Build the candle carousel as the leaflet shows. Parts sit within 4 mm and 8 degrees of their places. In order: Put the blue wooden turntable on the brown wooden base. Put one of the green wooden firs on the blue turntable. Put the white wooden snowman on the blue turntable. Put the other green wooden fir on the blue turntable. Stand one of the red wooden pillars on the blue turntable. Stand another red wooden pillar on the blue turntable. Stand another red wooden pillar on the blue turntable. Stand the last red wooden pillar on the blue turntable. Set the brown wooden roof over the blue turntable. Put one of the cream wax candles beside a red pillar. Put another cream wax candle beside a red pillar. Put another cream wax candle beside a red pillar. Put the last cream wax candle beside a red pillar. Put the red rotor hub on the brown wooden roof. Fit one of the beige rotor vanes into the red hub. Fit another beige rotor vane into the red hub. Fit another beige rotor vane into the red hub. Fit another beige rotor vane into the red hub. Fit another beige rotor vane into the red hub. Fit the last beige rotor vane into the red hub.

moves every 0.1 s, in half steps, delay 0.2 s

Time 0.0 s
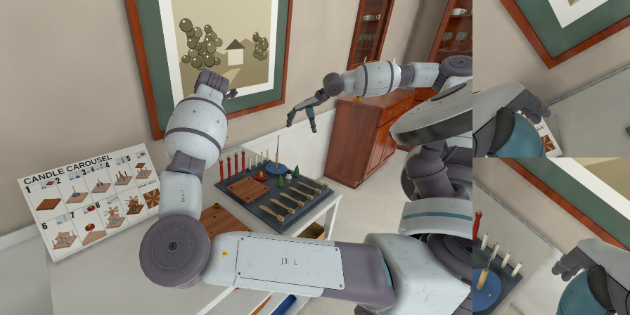C528 R585605529500600500424500565119t521486652i530630654m506630655e716538482 L463587439501600500577499436119t522514652i530370654m506370654e471586321

hold
R500496500 L500496500
R501484498e505498504 L501484498e502510514
R501470498e506490505 L501470498e506510522
R500458500e506478505 L500458500e508500523
R500452500e503470502 L500450500e509488524
R500448500502500501500e503466500 L501446498e508482523
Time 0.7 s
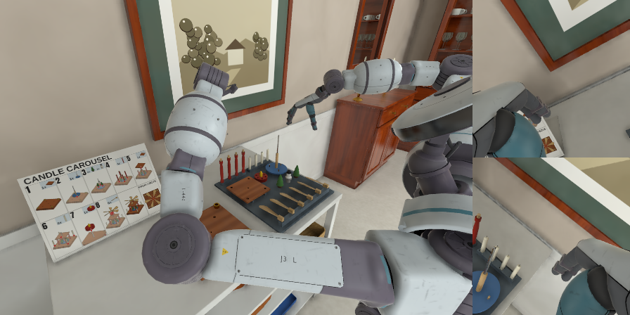C528 R585601529500600500424500565119t521486652i530630654m506630655e716537483 L463582439501600500577499436119t522514652i530370654m506370654e472587324

R500452500e503464500 L501454498e508480519
R500456500e501462498 L500458500e508476513
R500458500e500462500 L499458502500500503500e507474510
R500458500e500460500 L502458501e507472510
R500456500e500458500 L500456500e507470510
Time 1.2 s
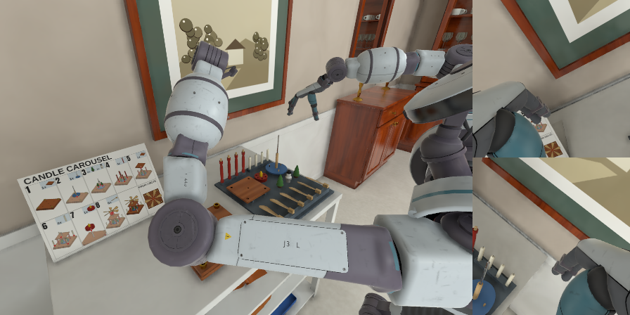C528 R585588529499600501424499565119t521486652i530630654m506630655e717528483 L463569439501600500577499436119t522514652i530370654m506370654e474582329

R500454500e498456499 L500454500e509468512
R500456500e500456497 L500456500e509468512
R500458500e500456497 L500458500e507470510
R500460500e500460497 L500460500e509472512
R499462502e500462500 L500462500e509474512
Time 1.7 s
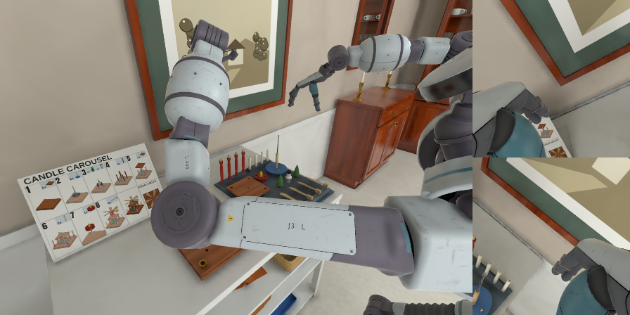C528 R585576529499600501424499565119t521486652i530630654m506630655e717517483 L463558439500600500577500436119t522514652i530370654m506370654e476574332

R500460500e500460500 L500462500e510474513
R500462500e498456499 L499462502e512476514
R500472500e497456500 L499472502e513480512
R499488502498500499500e496472502 L499490502498500499500e512496511
R499500502e498490503 L497502500e507508510
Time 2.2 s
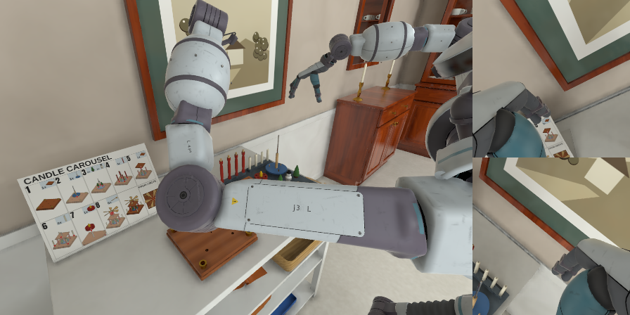C528 R585566529499600501424499565119t521486652i530630654m506630655e717506482 L463547439500600500577500436119t522514652i530370654m506370654e479567335

Re499504502
L499498502
hold
hold
hold
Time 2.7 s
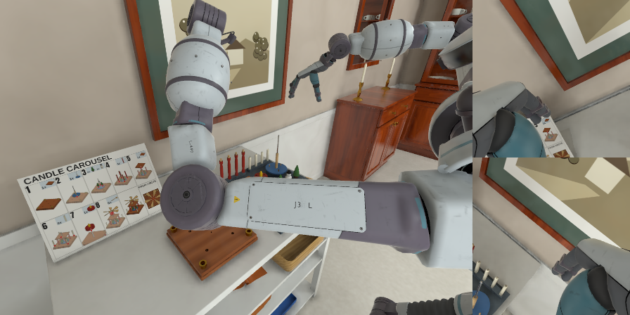C528 R585566529500600500424500565119t521486652i530630654m506630655e716503483 L463548440501600499577499436119t522514652i530370654m506370654e481568337

Ri498500500m500484500
Ri495500500m500452488
Ri493500499m502431459
Ri494500499m503444442
Rm503472452
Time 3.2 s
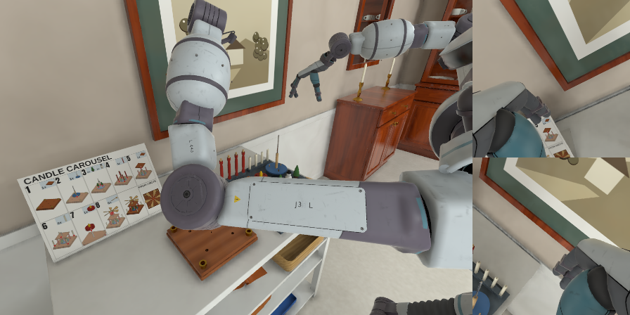C528 R585566529500600500424500565106t521486652i527629653m506597649e716503483 L463547439500600499577499436119t522514652i530370654m506370654e481568337

hold
hold
hold
hold
hold
hold
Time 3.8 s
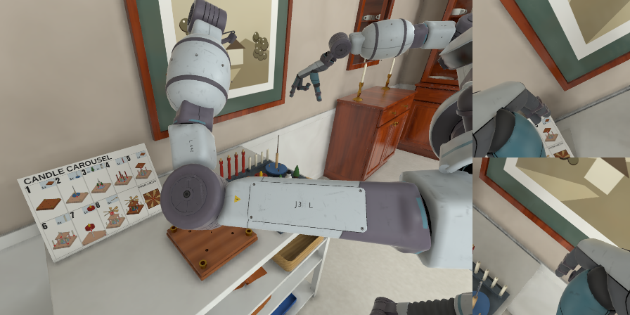C528 R585565529500600500424500565085t521486652i522629653m509554593e716503483 L463547439500600499577499436119t522514652i530370654m506370654e481568337

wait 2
R503498502
R506498505500502500500
R508500506
R511500506499502502500
R514500508499502502500e514502495
R517498510499504502500e512500494
R519498512e515502494
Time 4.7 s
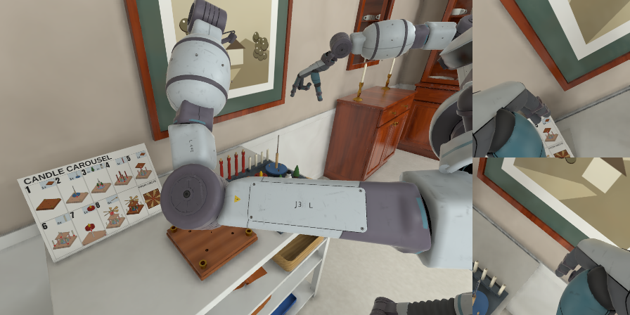C528 R586565530499600500424500565085t521486652i522629653m509554593e718504482 L463547439500600499577499436119t522514652i530370654m506370654e481568337

R520500513499504502500e516510495
R524500515500506503500e520510493
R525502516500506503500e520510493
R526502515499506502500e520510493
R528502513498506503500e520514493
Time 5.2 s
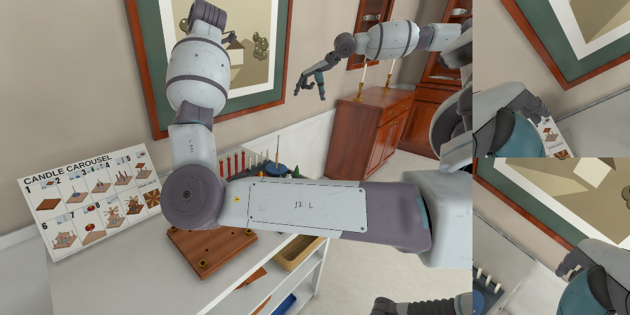C528 R591565533497600499427499568085t521486652i522629653m509554593e722506481 L463547439500600499577499436119t522514652i530370654m506370654e481568337

R528502516498506503500e523516492
R530504517498506503500e523516492
R531506516498506503500e523518492
R531508516496506505500e526520492
R531510516496506505500e525522494
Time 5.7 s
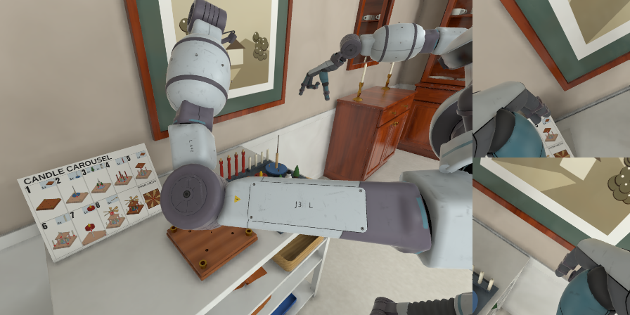C528 R599566537494600498431498572085t521486652i522629653m509554593e728510479 L463547439500600500577499436119t522514652i530370654m506370654e481568337

R529510514496506505500e522524494
R528514513495504504500e522526494
R528516513495504504500e521528496
R525514514496506505500e521530496
R523518510496506505500e520532497
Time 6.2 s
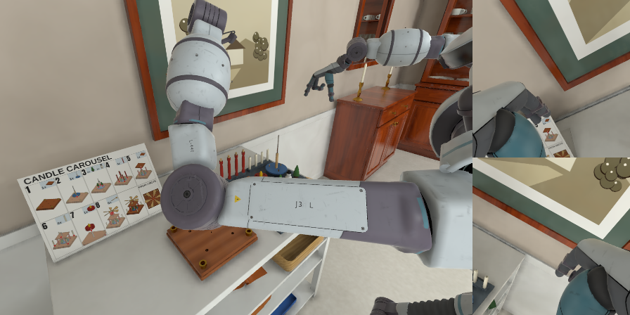C528 R606569541489599494435497576085t521486652i522629653m509554593e734516477 L463547439500600499577499436119t522514652i530370654m506370654e481568337

R521522508495504504500e516534499
R517520508494502505500e516534499
R514524505494502505500e514540501
R511522506495502506500e512538501
R506526505494502505500e510540503
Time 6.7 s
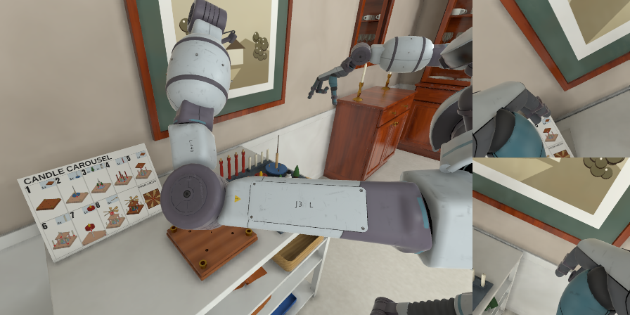C528 R612574543484598490438498578085t521486652i522629653m509554593e740525476 L463547439500600499577499436119t522514652i530370654m506370654e481568337

R503526502494502505500e506540505
R497526500494502505500e502538507
R493526500494500505500e502540507
R490526497494498505500e497544510
R485526496494498505500e494538511
